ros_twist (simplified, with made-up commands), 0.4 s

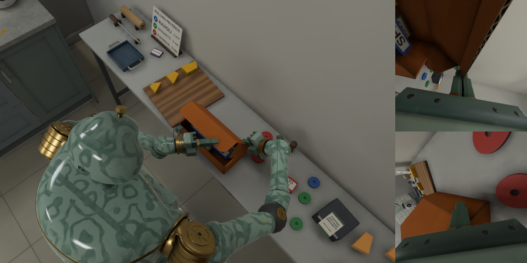R 564 -127 68, 10 71 -70, -10 -69 -72, 0. L 426 -57 207, 69 -72 -3, 4 -1 100, 2. Base. Camera -5 -308 1227, 37 29 -88, 60 -80 -1

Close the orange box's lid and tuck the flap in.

right_twist: {linear: {x: 0.000, y: 0.000, z: 0.000}, angular: {x: 0.00, y: 0.00, z: 0.00}}
right_gripper: {position: 0.000}
left_twist: {linear: {x: 0.007, y: 0.000, z: -0.048}, angular: {x: -0.09, y: -0.65, z: 0.02}}
left_gripper: {position: 0.000}
cmd_vel: {linear: {x: 0.000, y: 0.000}, angular: {z: 0.000}}
